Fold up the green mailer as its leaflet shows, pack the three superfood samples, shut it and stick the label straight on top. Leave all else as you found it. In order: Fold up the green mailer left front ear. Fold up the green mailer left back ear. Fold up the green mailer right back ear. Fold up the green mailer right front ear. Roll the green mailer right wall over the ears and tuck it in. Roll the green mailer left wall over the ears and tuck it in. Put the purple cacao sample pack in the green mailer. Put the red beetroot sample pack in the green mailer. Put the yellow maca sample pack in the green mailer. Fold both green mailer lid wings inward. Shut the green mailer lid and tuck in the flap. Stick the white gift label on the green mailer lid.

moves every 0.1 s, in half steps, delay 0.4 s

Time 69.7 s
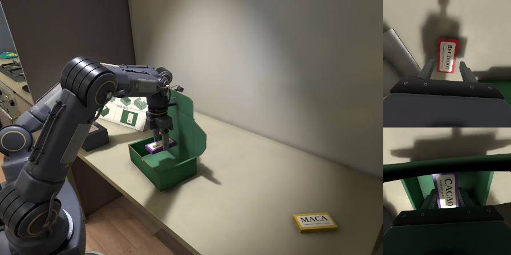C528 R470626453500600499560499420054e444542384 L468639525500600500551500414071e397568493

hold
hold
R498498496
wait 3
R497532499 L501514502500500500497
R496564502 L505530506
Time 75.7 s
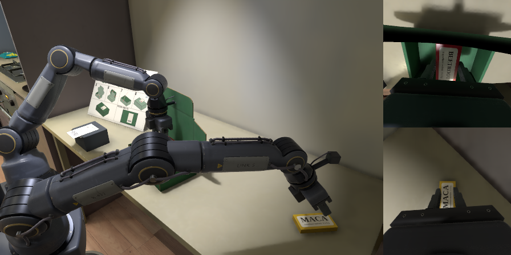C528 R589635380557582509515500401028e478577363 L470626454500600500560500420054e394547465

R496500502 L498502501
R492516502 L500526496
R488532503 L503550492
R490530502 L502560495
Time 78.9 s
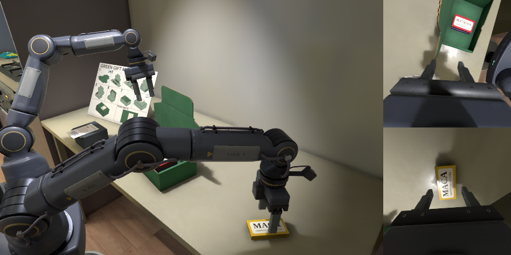C528 R550639375500600500508500400072e473568362 L457594495515597481427498432052e371545490

hold
L498500501
hold
hold
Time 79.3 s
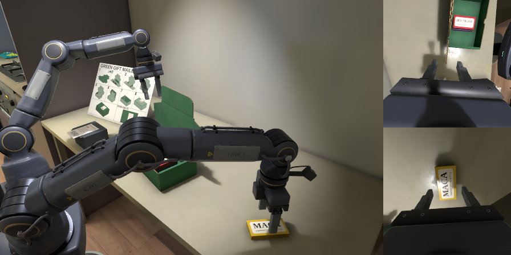C528 R550639375500600500508500400072e473568362 L460595497515597479419500441046e375549491

hold
R496496502
hold
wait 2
R504514500500502500497
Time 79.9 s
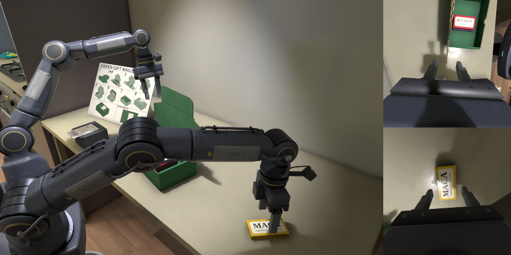C528 R550639375500600500508500400072e473568362 L460595497515597479420499441046e376549491

R509530500
R506536499
R500528500
R498524501500500500497
R498518501
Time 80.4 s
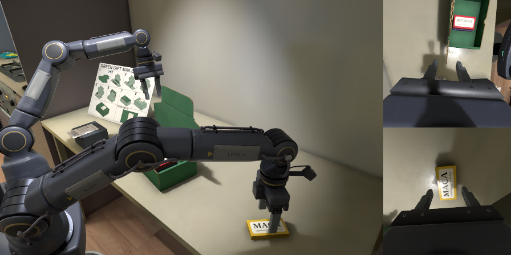C528 R551641376500600500507500400072e475571362 L460595497515597479420499441046e376549491

R497510499500502500497
R496506500
R498502501500500500497
hold
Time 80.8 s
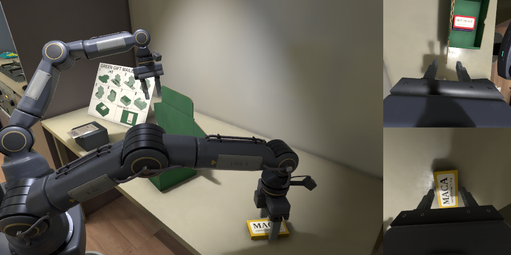C528 R552647376500600500507500400066e476573362 L460595497515597479420499441046e376549491

R497498499
R496498500502500499497
hold
R498498501499500498497
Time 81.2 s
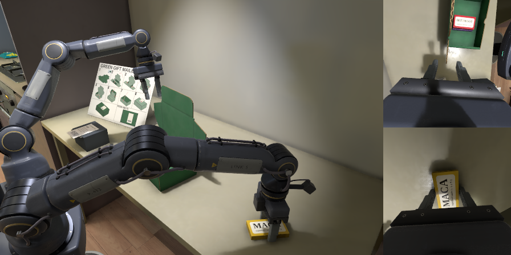C528 R552649376499600500507500400060e476574362 L460595497515597479420499441046e376549491

hold
R497496499500500500497
hold
R497494499
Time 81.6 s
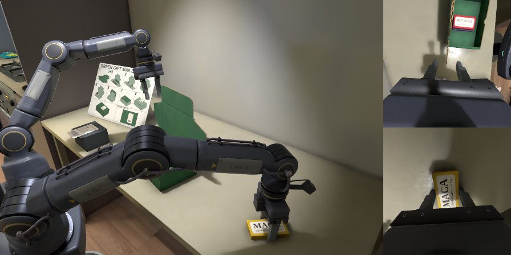C528 R552649376500600500507500400055e476573362 L460595497515597479420499441046e376549491

R498472501
R498444501
R496416502
R493400503500498500500
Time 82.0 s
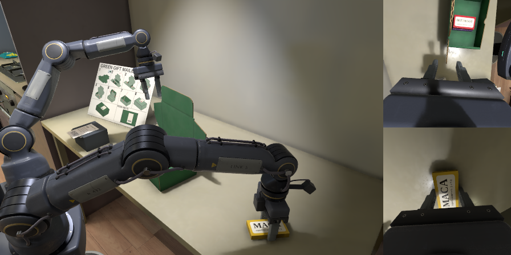C528 R552649376500600500507500400054e476573362 L460595497515597479420499441046e376549491

R474408515500492500500
R452424529500486500500
R430454544500484500500
R417480553500484500500
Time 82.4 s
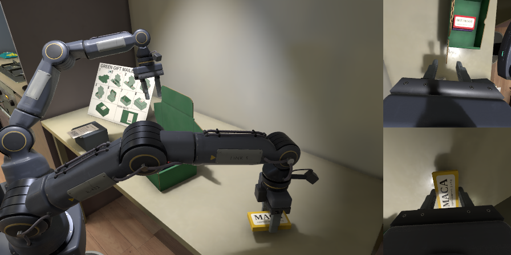C528 R552638376500600500507500400054e474570362 L460595497515597479420499441046e376549491

R411494556498484501500
R411498556500484500500
R409498556500484500500
R411498556501484502500
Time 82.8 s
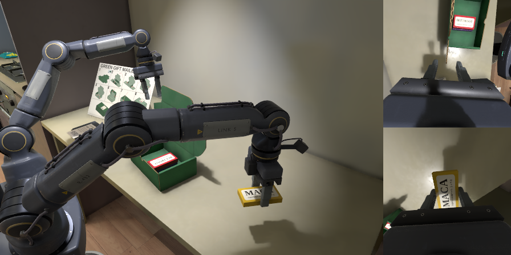C528 R542622382500600500516500401054e466558362 L460595497515597479420499441046e376549491

R409498556501484502500
R411498556500484500500
R416498560500484500500
R420498565501484502500
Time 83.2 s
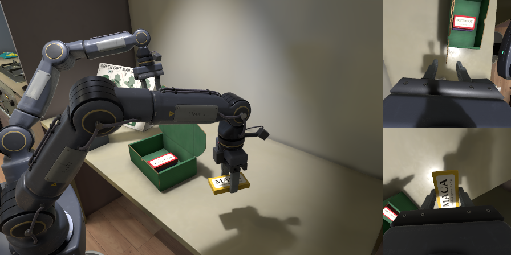C528 R523622394501600500527500404054e454545361 L460595497515597479420499441046e376549491

R425498571501484502500
R432498577500484500500
R439498582500484500500e507504530
R441500586501484502500
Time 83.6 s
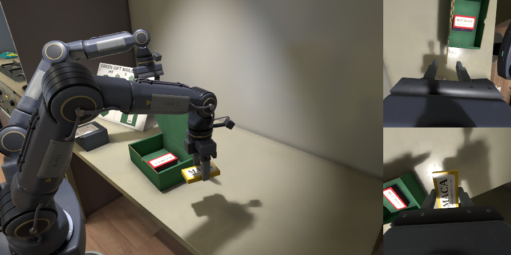C528 R504622407501600500539500408054e445539360 L460595497515597479420499441046e376549491

R441500586501484502500
R441498586500484500500
R441500586500490500500
R446504581
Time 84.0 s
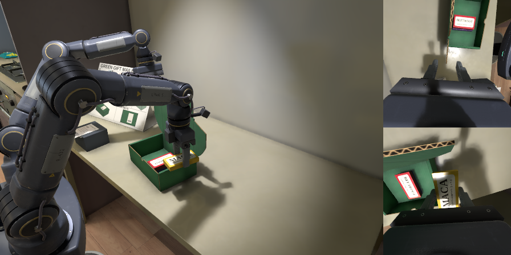C528 R489622424500600500551500414054e443538365 L460595497515597479420499441046e376549491

R460516556
R476524534
R490518511
hold
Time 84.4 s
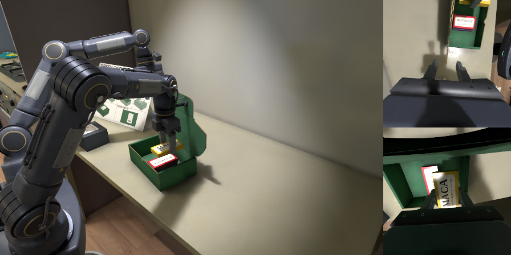C528 R475622446500600499559500420054e444540379 L460595498515597479420499441046e376549491

hold
hold
hold
hold
